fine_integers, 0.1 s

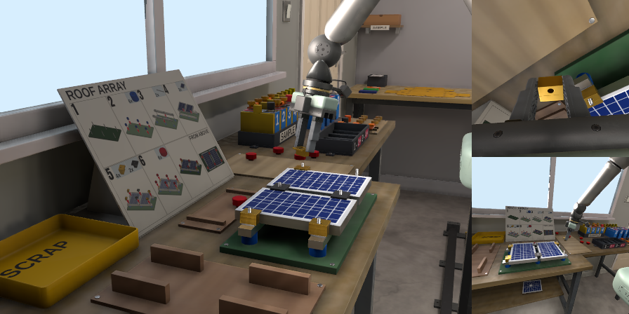R 170 -451 914, 19 -12 -97, 52 85 -1, 29. Base. Camera 1302 -129 1197, -88 -39 -26, -40 92 -1
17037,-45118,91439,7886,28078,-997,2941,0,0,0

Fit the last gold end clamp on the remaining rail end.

20230,-39546,92242,4792,28792,-565,1935,16,-6,0
